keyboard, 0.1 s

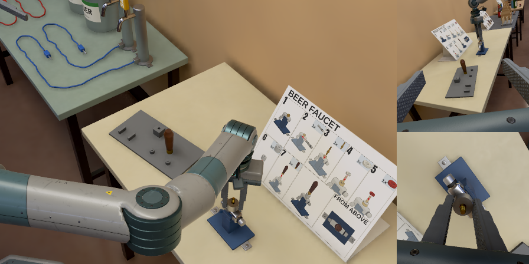R 96 1084 751, 0 100 0, -99 0 17, 32. L -577 880 1246, 87 16 -46, -48 9 -87, 128. Base. Camera 1209, 0 73 68, 100 0 0

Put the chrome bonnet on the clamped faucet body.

R> f1 w1 q11 z13
